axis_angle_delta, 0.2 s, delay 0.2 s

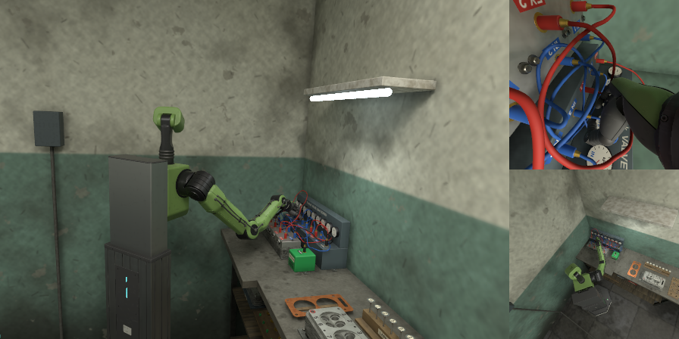R 729 -397 946, 41 -73 -54, 88 48 0, 16, tips 17 25 107, 17 68 107, 6 44 72, -10 41 65. Base. Camera -1015 -1002 1513, 87 46 -16, 48 -88 5

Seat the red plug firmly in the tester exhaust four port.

position: -1.6 3.2 4.2; rotation: 0.82 0.02 0.57 1.8; gripper: 1.4; thumb: 0.0 0.2 -0.1; index: 0.0 0.0 0.0; middle: 0.0 0.0 0.3; ring: 0.0 0.0 0.1
base: 0.0 0.0 0.0
